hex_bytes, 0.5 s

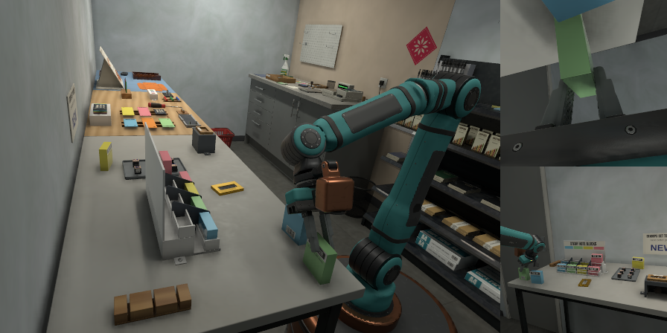R 193 381 542, 22 76 -62, 94 0 33, 24. Base. Camera 453, 4 38 93, 99 -11 0

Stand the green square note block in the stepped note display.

82070371BA8581BB33D6D800800800
